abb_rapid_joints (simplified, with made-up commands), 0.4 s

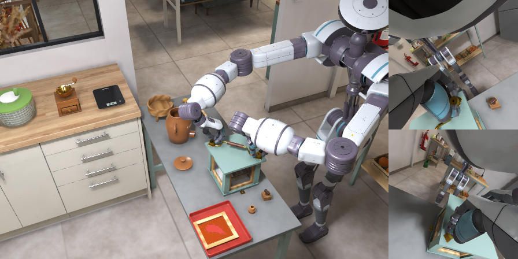R joints 90 16 -87 51 111 -110 -130, 734 -84 230, -1 1 -100, -98 19 1, 0, tips 38 61 147, 33 73 154, 9 74 154. L joints 86 32 -86 92 112 -104 -116, 562 89 226, 0 -1 -100, 100 3 0, 22, tips 22 -34 153, 34 -77 154, 8 -76 153. Torso joints 558. Base. Camera 1320 1166 1514, -27 -70 -66, -93 37 -1
T_ROB_R: MoveAbsJ [89.9,16.0,-87.2,51.1,111.0,-110.1,-130.3], v10, fine, tool0;
T_ROB_R: g_MoveTo 0.0;
T_ROB_R: Set_thumb [38.0,60.7,146.6];
T_ROB_R: Set_index [32.9,73.3,154.3];
T_ROB_R: Set_middle [8.7,74.3,154.0];
T_ROB_L: MoveAbsJ [86.1,32.2,-86.2,91.7,112.1,-103.9,-115.5], v10, fine, tool0;
T_ROB_L: g_MoveTo 21.9;
T_ROB_L: Set_thumb [21.7,-34.3,153.1];
T_ROB_L: Set_index [33.6,-76.9,153.5];
T_ROB_L: Set_middle [8.3,-76.3,153.3];
Set_torso [558.3];
Set_base [0.0,0.0,0.0];

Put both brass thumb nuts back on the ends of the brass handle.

T_ROB_R: MoveAbsJ [87.4,24.1,-82.8,59.8,116.0,-92.5,-98.1], v100, fine, tool0;
T_ROB_R: g_MoveTo 3.5;
T_ROB_R: Set_thumb [21.9,46.7,152.2];
T_ROB_R: Set_index [33.5,70.2,153.8];
T_ROB_R: Set_middle [8.9,73.1,153.3];
T_ROB_L: MoveAbsJ [84.3,39.8,-83.9,95.8,115.1,-85.7,-88.7], v80, fine, tool0;
T_ROB_L: g_MoveTo 27.6;
T_ROB_L: Set_thumb [20.9,-33.1,151.7];
T_ROB_L: Set_index [33.6,-81.2,153.5];
T_ROB_L: Set_middle [8.3,-81.1,153.4];
Set_base [0.1,0.1,0.0];
